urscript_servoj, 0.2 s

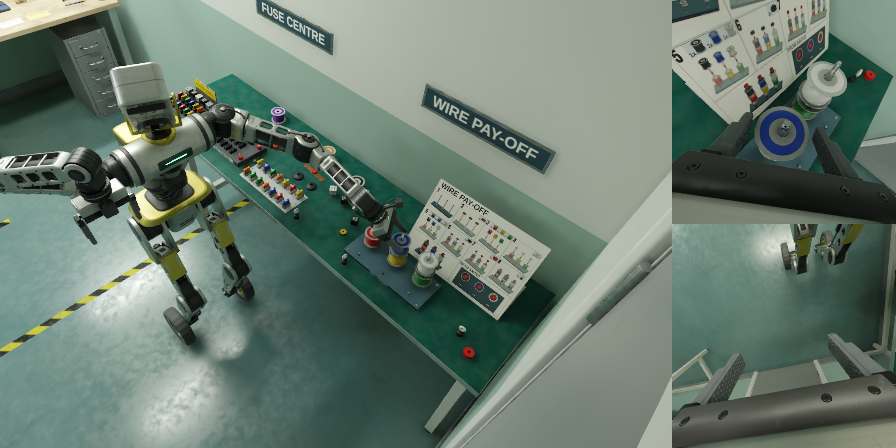R joints -4 128 40 110 -41 102 -138, 297 -274 436, 0 0 -100, 0 100 0, 110. L joints 77 36 -77 44 -134 52 50, 712 436 151, 61 35 -71, 50 -87 0, 80. Torso joints 425. Base. Camera 1166 -408 1315, -43 48 -77, 71 71 4
servoj([-0.0739, 2.2337, 0.7057, 1.9284, -0.7227, 1.7819, -2.4132]) # right
rq_move(0) # right
servoj([1.3415, 0.6208, -1.3501, 0.7619, -2.3334, 0.9104, 0.8701]) # left
rq_move(70) # left
set_torso([0.425])
set_base([0.000, 0.000, 0.0000])

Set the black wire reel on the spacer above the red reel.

servoj([-0.0737, 2.2304, 0.7038, 1.9357, -0.7253, 1.7774, -2.4104]) # right
servoj([1.3865, 0.7494, -1.3775, 1.0217, -2.3305, 1.0383, 0.9633]) # left
rq_move(61) # left
set_torso([0.427])
